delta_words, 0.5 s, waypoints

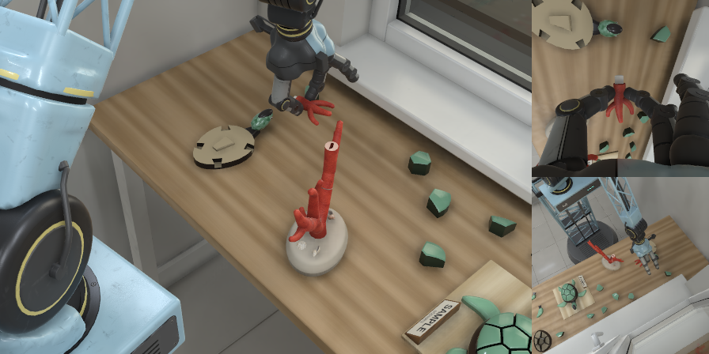R 77 802 1011, 14 97 20, 70 -24 67, 12, tips 0 -21 176, 30 96 176, 0 15 178, -30 99 175. Base. Camera 945, 1 71 71, 100 -1 0

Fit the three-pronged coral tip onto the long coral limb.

R right 11 up 70 near 14 tipnear 4 ccw 2 tipright 16 close 12t500530485i500499501m500457473r500495501 B500500500
